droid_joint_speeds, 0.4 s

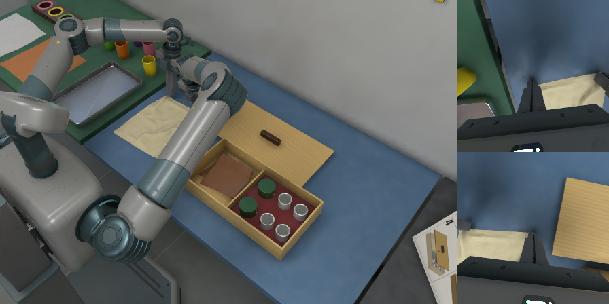R joints 117 1 -125 86 -68 58 72, 658 53 21, 19 0 -98, 2 -100 1, 2. L joints 100 33 -102 79 107 -93 -134, 661 230 20, -19 -1 -98, 2 -100 0, 2. Torso joints 524. Base. Camera -131 -754 1153, 48 42 -77, 65 -76 -1

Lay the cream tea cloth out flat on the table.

[-0.01, -0.01, 0.00, -0.01, 0.00, 0.00, -0.01, 1.00, 0.00, 0.00, 0.00, 0.00, 0.00, 0.00, 0.00, 1.00, 0.000, 0.000, 0.000, 0.000]
